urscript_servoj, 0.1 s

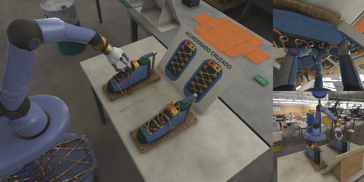R joints 14 25 36 110 -75 46 85, 607 18 143, 55 -37 -75, 77 -13 62, 0, tips 0 -10 133, 9 5 132, -3 3 133. Torso joints 459. Base. Camera 282 -612 856, 31 53 -79, 86 -51 0
servoj([0.2424, 0.4424, 0.6221, 1.9196, -1.3089, 0.8088, 1.4873])
rq_move(255)
set_thumb([0.000, -0.010, 0.133])
set_index([0.009, 0.005, 0.132])
set_middle([-0.003, 0.003, 0.133])
set_torso([0.459])
set_base([0.000, 0.000, 0.0000])

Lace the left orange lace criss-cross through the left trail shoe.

servoj([0.2338, 0.4460, 0.6239, 1.9128, -1.3054, 0.8175, 1.4879])
set_thumb([0.000, -0.006, 0.131])
set_index([0.006, 0.003, 0.130])
set_middle([0.001, 0.000, 0.129])
